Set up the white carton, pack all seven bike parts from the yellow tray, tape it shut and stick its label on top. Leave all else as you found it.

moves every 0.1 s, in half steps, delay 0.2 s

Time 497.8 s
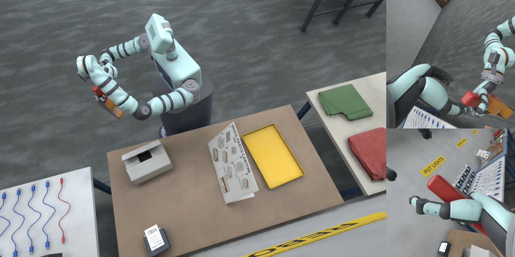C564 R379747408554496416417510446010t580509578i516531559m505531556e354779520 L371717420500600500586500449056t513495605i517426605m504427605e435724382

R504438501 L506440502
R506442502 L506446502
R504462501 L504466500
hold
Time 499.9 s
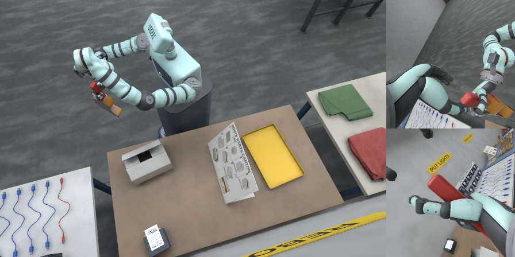C564 R384734402562497422422510438010t580509577i516531559m505531555e344769506 L375705413500600500591500458056t513495605i517426605m504427605e444714388

B505484565
B505483570
B505482575
B506481577
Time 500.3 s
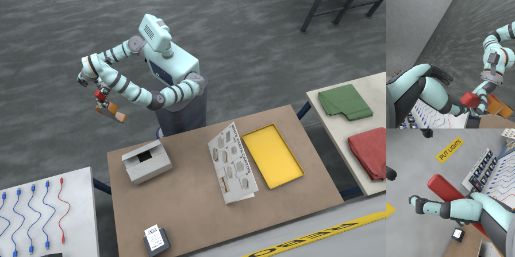C564 R395734391576497435436510424010t580509577i516531559m505531555e336769484 L384705400500600500597500476056t513495605i517426605m504427605e457714389

B506481578
R502496501502500501500 B506481578
B506481577
B506482574
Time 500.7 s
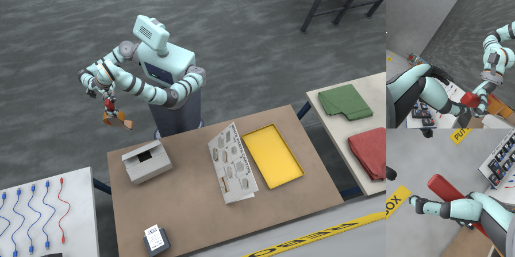C564 R411734381590497456456510411010t580509577i516531559m505531555e331769457 L398705387500600500600500500056t513495605i517426605m504427605e472714394

B505483571
B505484566
B504485561
B504487554
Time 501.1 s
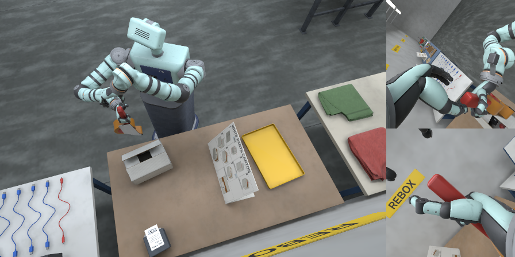C564 R428734375597496477478511403010t580509577i516531559m505531555e333769432 L414705378500600500597500523056t513495605i517426605m504427605e484714402

B503489547
B503491538
B502493529
B501495520
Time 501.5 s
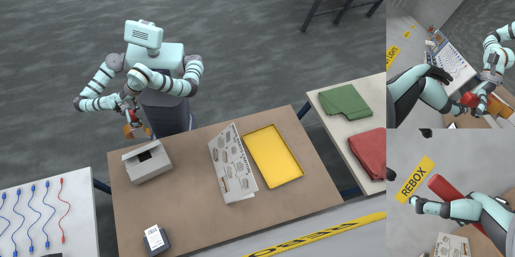C564 R441734373600496493493511401010t580509577i516531559m505531555e338769416 L427705375500600500593500538056t513495605i517426605m504427605e492714408

B500497511
hold
hold
hold
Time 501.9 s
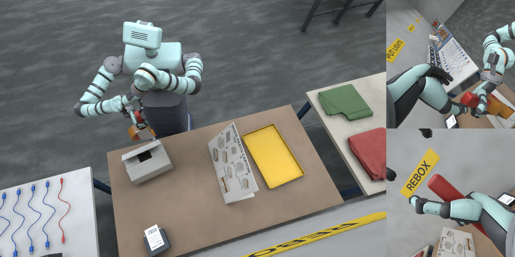C564 R445734373600496498499511401010t580509577i516531559m505531555e339769412 L431705374500600500590500543056t513495605i517426605m504427605e493714410

hold
hold
R502508501e517540495 L502510501e506506500
R502526501e531582490 L502526501e513516499
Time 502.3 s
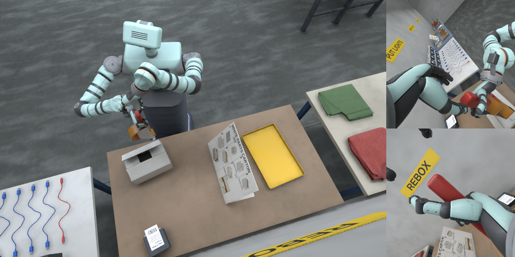C564 R445734373600496498499511401010t580509577i516531559m505531555e339769412 L431705374500600500590500543056t513495605i517426605m504427605e493714410

R502536501e533592487 L504536501e514526497
R504534501e529580485 L504534501e511528498
R502520505e524558488 L502522505e509520499
Re519532494 L500504511e506504502
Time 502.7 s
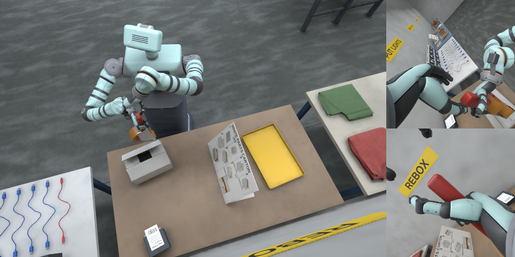C564 R445741373600497498499511401010t580509577i516531559m505531555e346788409 L431712373501600500590499543056t513495605i517426605m504427605e497719410

R501492509
hold
hold
hold
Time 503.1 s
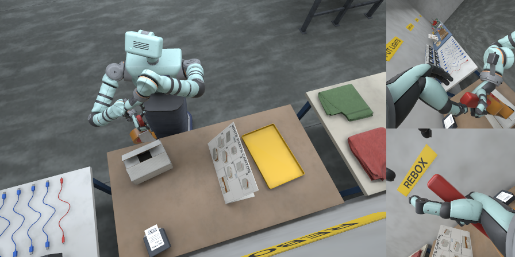C564 R445743373600497498499510401010t580509577i516531559m505531555e349792409 L431713374500600500590500543056t513495605i517426605m504427605e498719410

R486504458499504502500 L500506500497486508500t499502500i500498500m500497500
R469508422499508504500 L499512502495472513500t499508500i500492500m500492500
R457502416498510506500 L500512504494468515500t500510500i500490500m500489500
R445492424496510505500 L499512508493468514500t500508500i500492500
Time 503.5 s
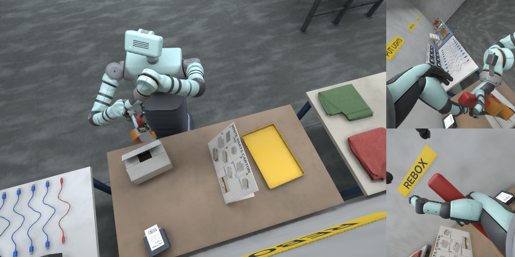C564 R443744367600497496496510401010t580509578i517531559m505531555e347792409 L431715374497600498587504549059t513496605i518425605m504425605e502721410

R429478444496510505500 L498520512494468515500
R417466465498508506500 L495528513496468516500
R409462487498506506500 L494532515496468516500
R405466503498506506500 L494534515498468516500
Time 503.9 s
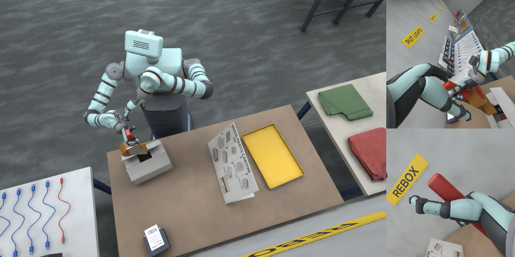C564 R429742351599499490490508401010t580509578i517531559m505531555e339786412 L430719375486599492571515569078t513506605i518416605m504415605e511723410

R404482507498504506500 L496544518501468515500
R407504504496502505500 L497554518501470515500
R416532490496500505500 L498560516503470516500
R429554478497498508500 L499564515503468514500
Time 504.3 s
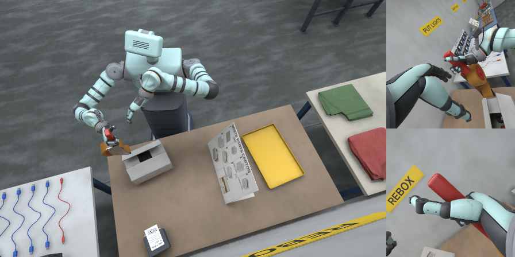C564 R407737350599501486486506401010t580509578i517531559m505531555e325783422 L428729378477596486549524584078t513506605i518416605m504415605e517725411

R441568470497498508500 L500572513505466515500
R449574464496498505500 L501578509507466515500
R458578463 L504582506508468514500
R465580461498498506500 L508584503508468512500
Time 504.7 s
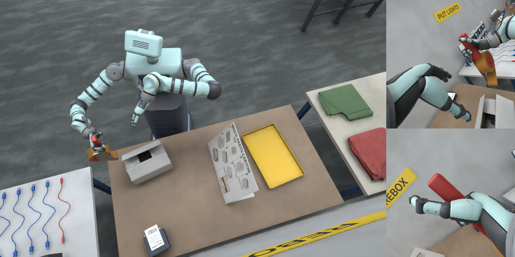C564 R391751344599503487487503401010t580509578i517531559m505531555e322791428 L427745380470594482524526594078t513506605i518416605m504415605e519727410

R471582464498498506500 L509588499508468512500e487528482
R477584470496498505500 L511592493509468510500e484534479
R493592485 L514592486511466510500e484536479
R508586501 L517590483511466510500
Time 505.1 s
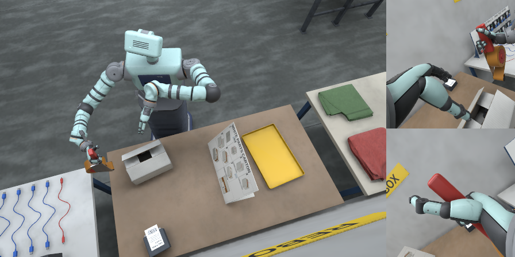C564 R383770335599504489489501401010t580509578i517531559m505531555e328803429 L428765379466592479498521598078t513506605i518416605m504415605e516732407

R511550506 L518592479512468509500
R507512505 L520592475512468509500
L521592472511468506500
L521594473511470506500
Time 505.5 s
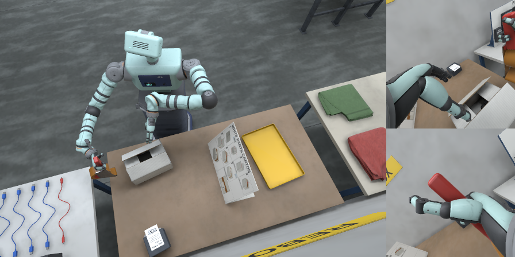C564 R383785334599504489489500401010t580509578i517531559m505531555e332810431 L431787374465591479472511595078t513506605i518416605m504415605e513741403

L513596483507480505500
L507590494e496580488
L504554501e500560494
Le501522498
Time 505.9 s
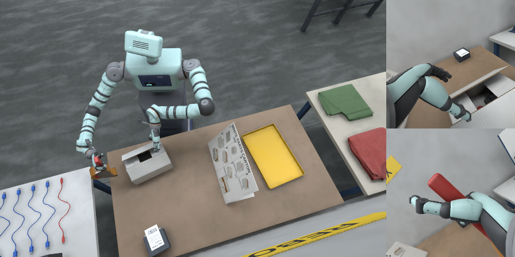C564 R383786334599504489489500401010t580509578i517531559m505531555e332809431 L434808369465591478454504589078t513506605i518416605m504415605e511756400

hold
hold
L503496503
hold
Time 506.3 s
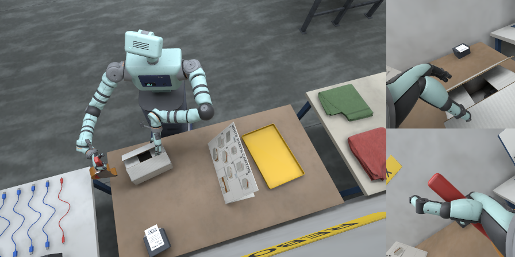C564 R383785334599504489489500401010t580509578i517531559m505531555e332810431 L434813369465591478454504589078t513506605i518416605m504415605e511758399

hold
R504494501
hold
hold
R508518507 L502530501
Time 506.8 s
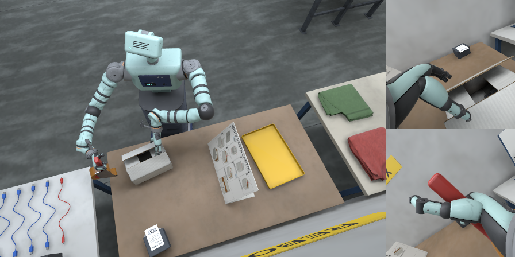C564 R383785334599504489489500401010t580509578i517531559m505531555e332809431 L434813369465591478455504589078t513506605i518416605m504415605e511758399

R514540509 L503562499
R516544508501502503500 L503568499
R516540508 L502560501e504574506
R519528511 L502554505500502500500e508584512
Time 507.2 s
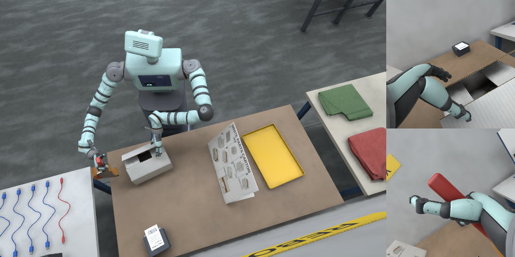C564 R385792335599505489489500401010t580509578i517531559m505531555e334814433 L434822368465591478455504589078t513506605i518416605m504415605e510766399

R523516513499500504500 L502550505e507576515
R523506513 L503546503m499502501e505566517
R522502510499500502500 L503540503m498503501e503558516
R524498509505500493500 L501526503t497500500e501538509
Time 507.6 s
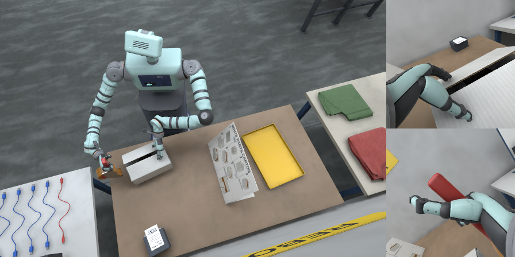C564 R389798337599505488488500401010t580509578i517531559m505531555e337817436 L434833368465591478455504589079t514506605i518416605m505414605e512782402

R531490509510500485500
R529486509512500479500
R519486507512500473500 Lt496500499m497501501
R511486504513500471500 Lt495500499
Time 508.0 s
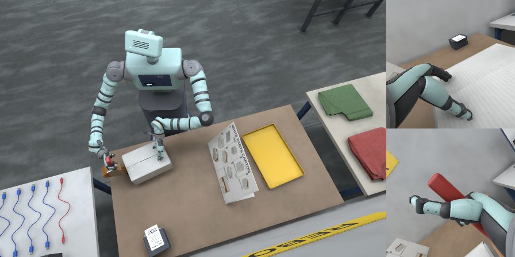C564 R394798339599496488488506401010t580509578i517531559m505531555e338819437 L434837368465591478455504589078t515506605i518416605m505416605e512786403

R508486503513500475500m500505498
R509482503m501505499 Lm497502501
R515478506504502495500m502506500 Lt495500500
R529474513501502503500t502503499m503505498 L503510503
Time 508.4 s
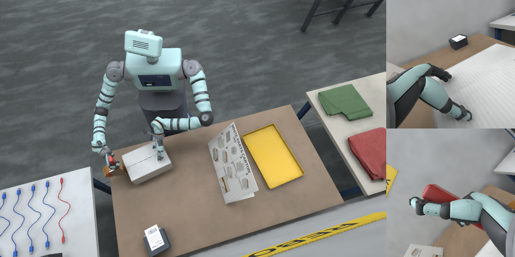C564 R395795339598482488491515402011t578508580i516530561m503531556e340821437 L434837368465591478455505589078t514506604i518416605m504415605e512786403

R542472520497502509500m503504497e492492497
R549474523494502515500m503502494e493490495
R556476523494502517500e490484492 Lm497501501
R552478521494502515500e493486491 Lt495500500
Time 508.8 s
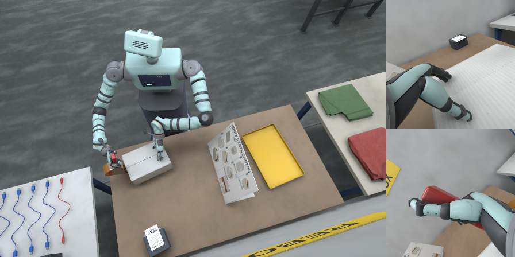C564 R401791342599490489490509401013t578507580i516530561m505533559e337818436 L434837368465591478455505589078t514506604i518416605m504415605e512786403

R547480522494502515500e502494490 Lt494500500
R549486523494502515500e510502491
R550492521494502517500e518506492
R548494520494502517500e522510491
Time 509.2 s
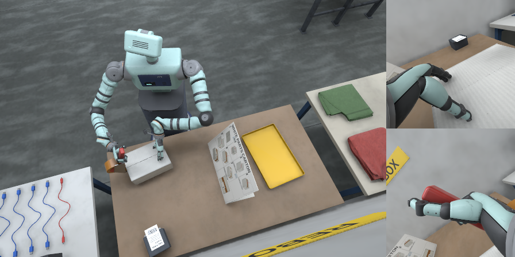C564 R411788347599507489489499401012t578507580i516530561m506532558e336815433 L434837368465591478455505589078t513506605i518416605m504415605e512786403

R546496519495502513500e526516493
R544502519497502509500e527520497
R544504520497502508500e528520500
R545506521498502506500e532522501
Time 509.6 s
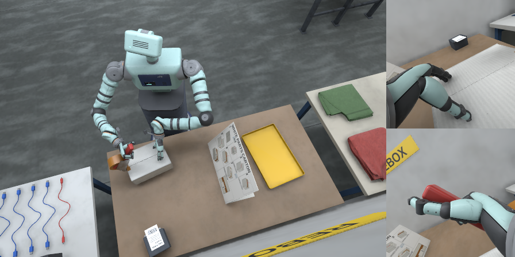C564 R420789351597521488490490401011t579508579i516530561m506532558e340816431 L434837368465591478455505589078t513506605i518416605m504415605e512786403

R544510519500502504500e535524502
R542510518501502503500e535524504
R537508516e530522505
R523504508501500496500e519516505
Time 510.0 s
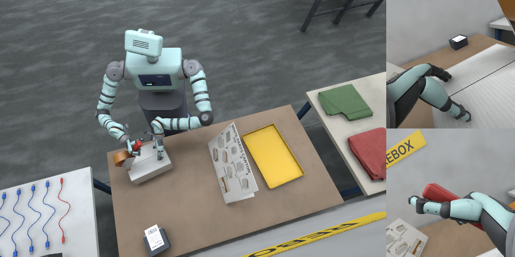C564 R429790355595528486490486402011t580508578i516531561m506532558e347820431 L434837368465591477455505589078t512506605i518416605m504415605e512786403

Re509508503
Lt496500499
Lm496502502
R504502501 L506504500t498497500i500503500m498504501
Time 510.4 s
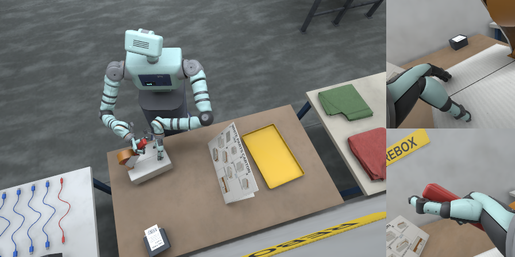C564 R432791357595529486490485402011t580509578i516531561m506532558e349821431 L434837368465591477455505589078t512506604i518416605m504415605e512786403

R509504503503500497500 L524482488505508498500t500494500i500505500m499505500e531504509
R515506506503500499500 L548460473506516496500t501493501e558484511
R517506506501500498500 L572458461507524492500t502495501i500504500m501504500
R516504508501500498500 L586470453508530490500t501496500i500504500m501505500
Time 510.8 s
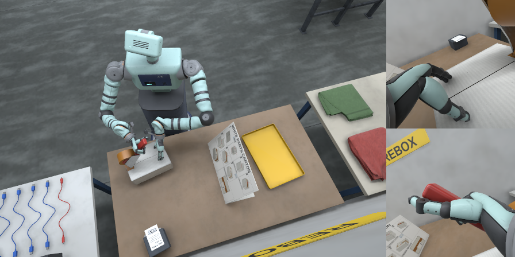C564 R433791357594530486491485402011t580509578i516531561m506532558e350822431 L438834366466592481459504591070t511502604i518420606m503419606e519785405

R515504510501500498500 L590476452509532488500t501487501i500508501
R515506510501500498500t499502502m497502494 L591476457511534487500t500500499i500501500m500501500
R523508513500502500500t498502503m496501492 L582474469511534487500t500496500i500503500m500502500
R534512517497500503500t497503504m496501491 L572472480509534488500t501486498i500510499m500507499
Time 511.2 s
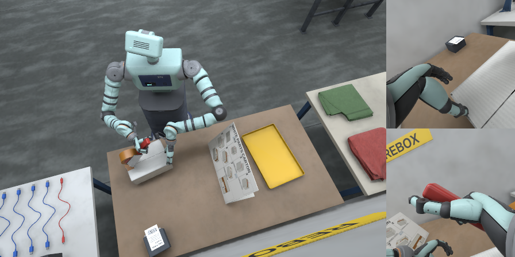C564 R437792359593533486491483402010t580509578i516531561m506532558e352823431 L457828356471596494481500598056t513494605i517426606m504424605e536774410

R547516524496500505500m497501490 L563472491509534488500t500502500i500499500m500501500
R555518529497500508500m499501491 L558470498509534488500
R559520530496500511500m502501491 L551470500509534486500i500493500
R559520530494500511500 L542470501509534486500
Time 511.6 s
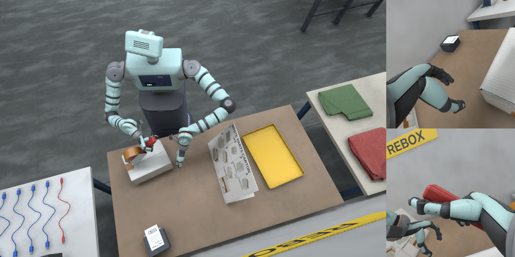C564 R445796363591538485492479402010t578508581i516530561m502531556e360826431 L473823353480598508507493600049t513490605i518429606m504427605e545766416

R557520530495500509500 L525468496509534486500m500499500
R557520530497500509500e537506505 L505464491509534486500
R555516529497500508500e521494491 L468460484509534486500
R555512529497500503500e515488482 L434456478509534486500
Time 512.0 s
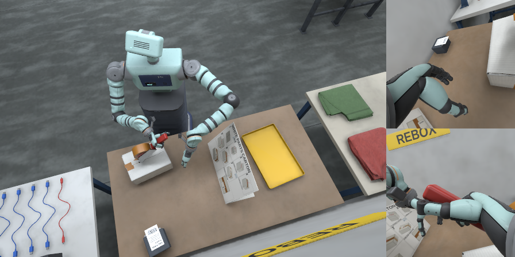C564 R458801369587547482495474404010t578508581i516530561m504531556e370829433 L481816352493598519531485594059t512497605i518424606m504425605e545761416

R553510528499500504500e515486476 L414456474509532488500
R555510529499500504500e518482475 L403460475506528489500
R555510529499500502500e527486480 L398480481506524489500
R555508531499498502500e536496494 L397502491505522491500
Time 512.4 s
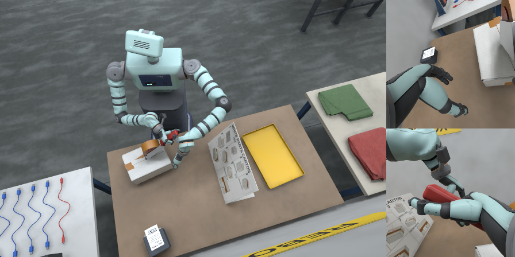C564 R471805375583552481496470405010t578508581i516530561m504531556e375825427 L467807347507596526552474582060t512497605i518424606m504424605e526757405

R557508530499498504500e545504506 L405532503
R557510530497500503500e548504509 L415554511498504499500
R550516527496500505500e540502508 L424568516
R545520523497500509500e533500508 L429574519
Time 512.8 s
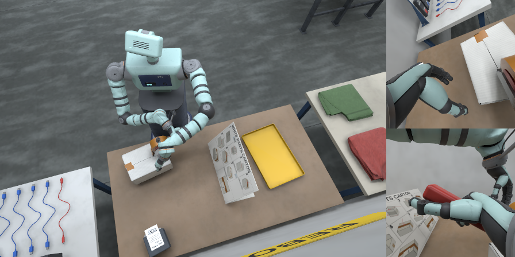C564 R484807381580556480499468405010t578508581i516530561m504531556e385825427 L446811345516595528560468573060t512497605i518424606m504424605e506761398

R539524521496500511500e530498505 L440576518
R535528520494500511500e521492495 L455574517
R534530519493500512500e516482485 L475562516
R532526516493500512500e518478481 L491546512
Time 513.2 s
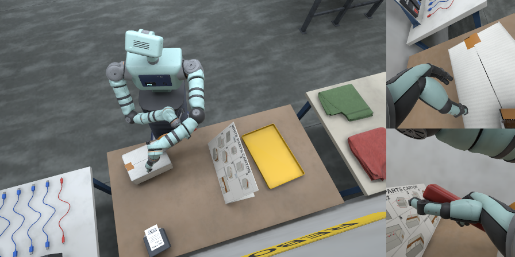C564 R493813386575562477502463407010t578508581i516530561m504531556e393823428 L431828348516595528561469573060t512497605i518424606m504424605e496770398

R523520513496500511500e513480483 L500524506
R514514509497500509500e508482484
R504508501493500514500e506476477 L502512505
R496506499488500526500e505470470
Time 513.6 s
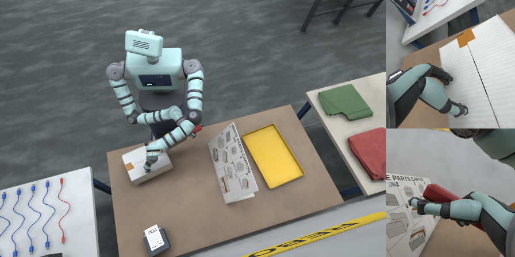C564 R499819389567569473506458409010t579509581i516531561m504531556e397819424 L429834349514595526561471574059t512497605i517425605m503425605e495773398

R491504501486500531500e507464469 Li501499500m500498501
R490502503486500533500e509462469
R494500504486500533500e516460474 Lm500497501
R504504508486500533500e527460478 Li501498500m500496501
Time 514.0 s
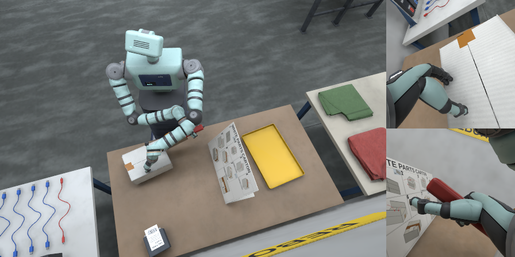C564 R498822389553577466515452414008t578510581i516531559m505530556e398811418 L429835349514596526561471574058t512497605i517426605m503426605e495773398

R535522521489500530500e557452489
R561544531492500523500e581448505 Li501497500
R544558520492500521500e567456510 Lm500495501
R509562505493500519500e534478506
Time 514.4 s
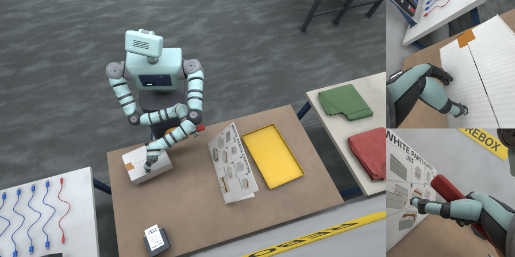C564 R503827392537583457525447419008t578510581i516531559m505530555e410802416 L428835349514596525561471574058t512497605i517426605m503426605e495773398

R474536490e493494491
R452502480e460498475 Lm500496502
R444478477500500504500e450490469
R450460479500500504500
